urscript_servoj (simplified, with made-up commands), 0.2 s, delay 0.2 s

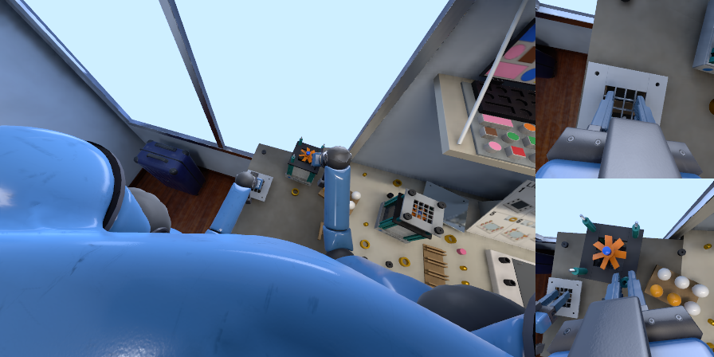R joints -17 8 114 -2 -92 4, 545 -80 217, 48 11 -87, 22 -98 0, 15. L joints -6 -11 102 -1 -65 3, 458 184 35, 44 -2 -90, -5 -100 0, 39. Torso joints 766. Base. Camera 90 17 872, 43 12 -89, 28 -96 0
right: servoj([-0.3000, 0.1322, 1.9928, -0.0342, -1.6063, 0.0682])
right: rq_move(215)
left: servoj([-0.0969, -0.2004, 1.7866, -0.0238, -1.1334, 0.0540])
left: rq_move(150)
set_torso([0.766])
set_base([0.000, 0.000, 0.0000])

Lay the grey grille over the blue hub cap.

right: servoj([-0.3000, 0.1118, 1.9545, -0.0342, -1.5478, 0.0702])
right: rq_move(255)
left: servoj([-0.0967, -0.1996, 1.7825, -0.0238, -1.1308, 0.0542])
left: rq_move(176)
set_base([0.000, 0.000, -0.0001])
